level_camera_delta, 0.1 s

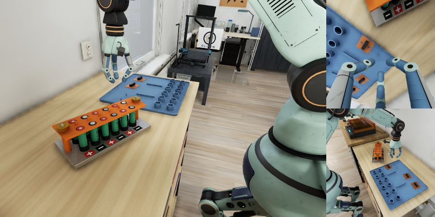R -153 246 651, 0 100 -1, -99 0 12, 31, tips 0 -23 147, 20 11 146, -20 12 146. Base. Camera 353, 3 49 87, 100 -6 0

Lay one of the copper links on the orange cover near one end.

R512506550501483500501t500500499i500500500m500500500
